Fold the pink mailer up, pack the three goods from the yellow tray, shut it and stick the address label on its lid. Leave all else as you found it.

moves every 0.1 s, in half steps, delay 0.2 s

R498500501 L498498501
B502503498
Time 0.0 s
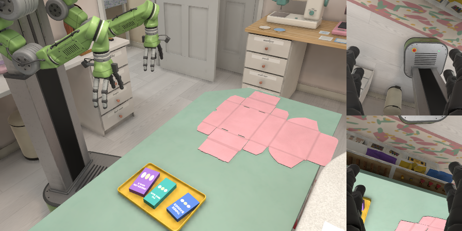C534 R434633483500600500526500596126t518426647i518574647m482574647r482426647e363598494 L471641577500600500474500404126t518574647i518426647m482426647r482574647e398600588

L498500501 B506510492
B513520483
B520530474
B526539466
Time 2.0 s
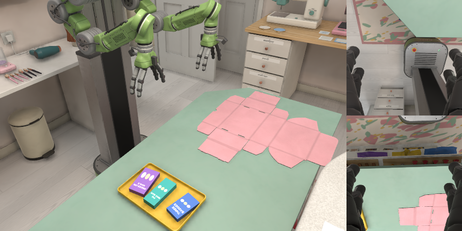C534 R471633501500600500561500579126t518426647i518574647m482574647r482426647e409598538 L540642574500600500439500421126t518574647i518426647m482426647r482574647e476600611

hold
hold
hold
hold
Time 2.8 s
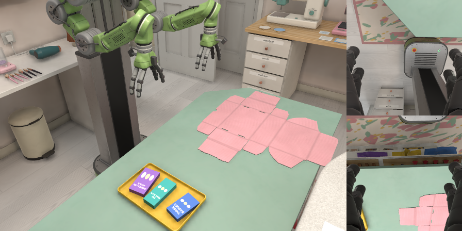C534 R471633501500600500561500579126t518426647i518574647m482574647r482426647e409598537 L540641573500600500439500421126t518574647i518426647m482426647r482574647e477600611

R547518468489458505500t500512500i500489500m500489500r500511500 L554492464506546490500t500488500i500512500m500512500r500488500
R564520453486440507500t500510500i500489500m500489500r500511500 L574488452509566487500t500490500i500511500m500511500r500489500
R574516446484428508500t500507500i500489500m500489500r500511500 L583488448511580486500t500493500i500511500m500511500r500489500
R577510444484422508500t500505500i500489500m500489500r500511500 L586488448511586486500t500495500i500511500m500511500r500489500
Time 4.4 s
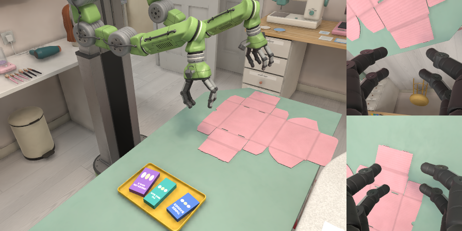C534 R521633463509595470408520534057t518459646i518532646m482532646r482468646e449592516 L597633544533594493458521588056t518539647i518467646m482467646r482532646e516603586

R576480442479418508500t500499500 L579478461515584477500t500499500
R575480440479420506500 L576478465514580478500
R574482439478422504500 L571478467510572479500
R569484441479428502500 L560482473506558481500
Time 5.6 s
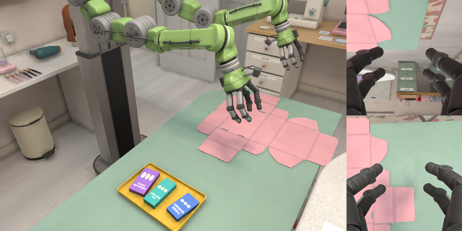C534 R558625435539587470440500420062t518461647i518539646m482539646r482461646e469576497 L628625529540587470560500580062t518539647i518461647m482461647r482539647e535588582

hold
R496498500 L496496500
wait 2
L496498502
hold
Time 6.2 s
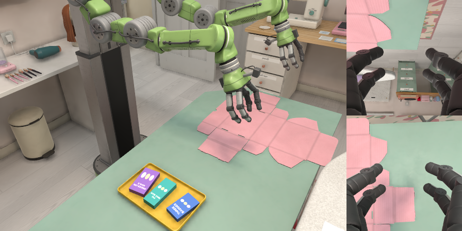C534 R557625435540587470440500420062t518461647i518539646m482539646r482461646e468577497 L628625528540587470560500580062t518539647i518461647m482461647r482539647e535588582

hold
R496502502 L496502502
R496512502e502504499 L496510502e504512498
R496524502e503518496 L496524502e505526497
R496538502e503534496 L497536499e505538497
R498546501e503546496 L497546499e504542498
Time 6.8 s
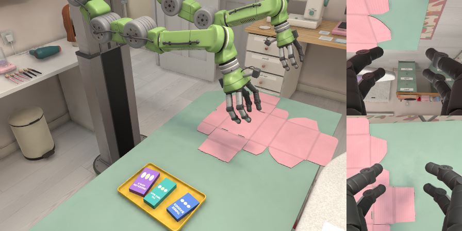C534 R557626435540587470440500420062t518461647i518539646m482539646r482461646e468577497 L628626529540587470560500580062t518539647i518461647m482461647r482539647e535589582

R498556501e503550496 L497554499e502546499
R496558502e503552496 L496558502e502548499
R496552502e501548497 L496552502e502546499
R496546502e503546496 L496546502e504544498
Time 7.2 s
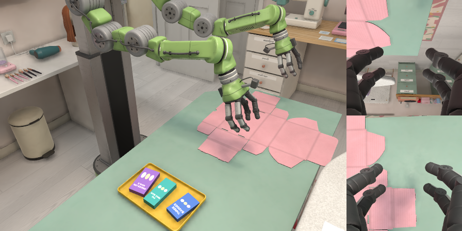C534 R557634435540587470440500420062t518461647i518539646m482539646r482461646e468586497 L628634528540587470560500580062t518539647i518461647m482461647r482539647e535599582

R496542502e503544496 L496542502e504544498
R496546502e503546496 L496546502e504544498
R497546499e503546496 L496546502e504544498
R498546501e503544496 L498544501e504542498
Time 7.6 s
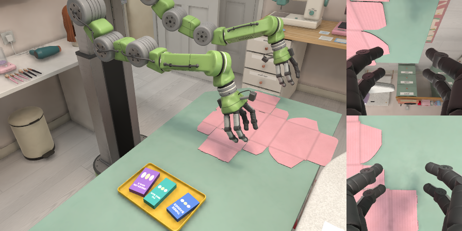C534 R557646435540587470440500420062t518461647i518539646m482539646r482461646e468596497 L628646529540587470560500580062t518539647i518461647m482461647r482539647e535609582

R498544501e503542496 L498544501e504542498
R496542502e504542498 L498542501e504540498
R496542502e503544496 L496542502e504542498
R498542501e503544496 L496542502e504542498
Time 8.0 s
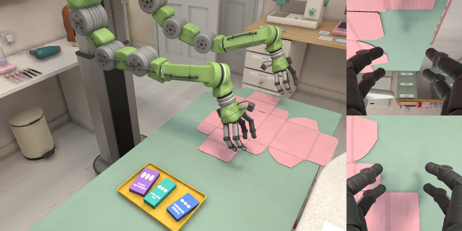C534 R557656435540587470440500420062t518461647i518539646m482539646r482461646e468606497 L628656529540587470560500580062t518539647i518461647m482461647r482539647e535618582

R498544501e503544496 L496544500e504542498
R498538501e503540496 L497538499e505540497
R496526502e503532496 L498526501e505532497
R496512502 L498512501e505518497
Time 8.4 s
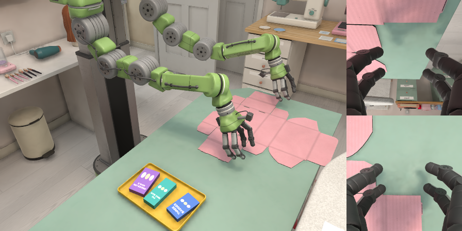C534 R557665435540587470440500420062t518461647i518539646m482539646r482461646e468615497 L628665529540587470560500580062t518539647i518461647m482461647r482539647e535628582

hold
hold
hold
hold
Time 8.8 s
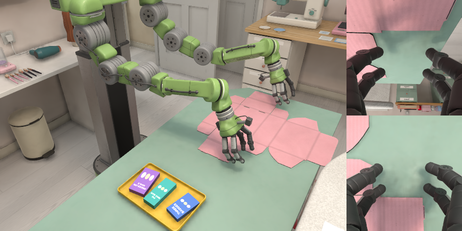C534 R557669435540587470440500420062t518461647i518539646m482539646r482461646e468620497 L628669529540587470560500580062t518539647i518461647m482461647r482539647e535633582

R498502501 L498502501
R503510501500498500500 L501510502500502500500
R506520504 L504520503
R505526506 L502526504
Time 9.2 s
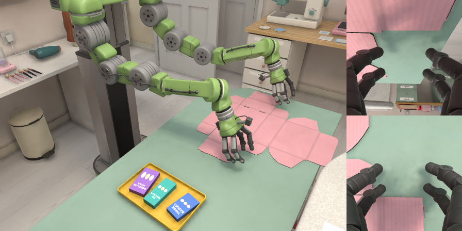C534 R557669435540587470440500420062t518461647i518539646m482539646r482461646e468620497 L628669528540587470560500580062t518539647i518461647m482461647r482539647e535633582

R502528508 L496524502
R495516513 L485514501
R489510523 L471512501
R469510528500500500500 L454512507
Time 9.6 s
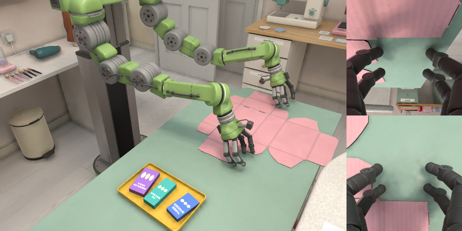C534 R559673436540587470440500420062t518461647i518539646m482539646r482461646e469621497 L629673529540587470560500580062t518539647i518461646m482461647r482539647e535633582

R447510528 L438512515i500498501
R428510527r500499501 L425512524i500497501
R420512528m500499501 L419512526
R418512527 L418512529t500500499i500496501
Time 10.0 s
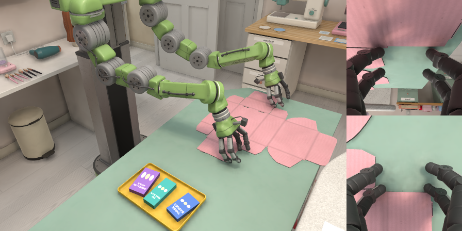C534 R554673441541586470440500420062t518461647i518539646m482539646r482461646e464627502 L621673530541586469560500580060t518539647i518463646m482461647r482539647e530640584

R418512529 L418512529
R418512527 L418512529i500496501
R418512527m500502500 L418512527i500496501
R418512527e437516536 L418512529t500500501i500495501e466522512
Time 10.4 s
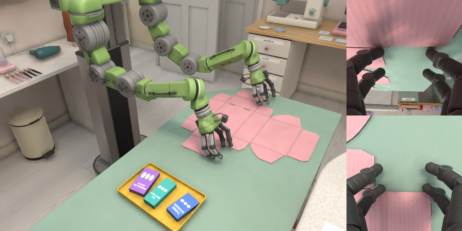C534 R540673445542586469440500420062t518461647i518539646m482537647r482460647e450635509 L607673535541586469560501580060t518539646i518463646m482461647r482539647e518651589

R418512529 L418512529
R418512529m500502500 L420512528i500495501
R422512527e446528536 L420512528e461516517
R427512525e453532532 L430512526e446520527
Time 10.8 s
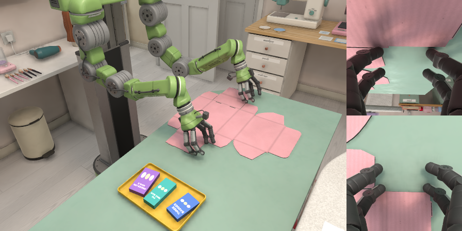C534 R523673451541586469440500420062t518461647i518539646m482538647r482461647e437638516 L590673541540586469560501580062t518539647i518462646m482461647r482539647e507658594

R440510519m500502500e463528525 L441510520e452514524
R463506507e481512512 L467506514e473506513
R485498496e497502499 L492498506
R497480490m500501501r500501500e513496489 L508480503
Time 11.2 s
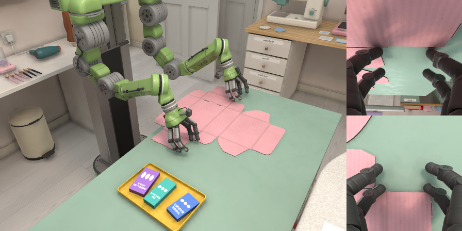C534 R510673456541586470440500420062t518461647i518539646m482539646r482461647e427644522 L577673545541586469560501580063t518539647i518461647m482461647r482539647e496661599

R499464489e515494486 L510464502
R499468494m500499500e513494489 L505468502i500502500
Re506496495 Li500503499
Le504504498
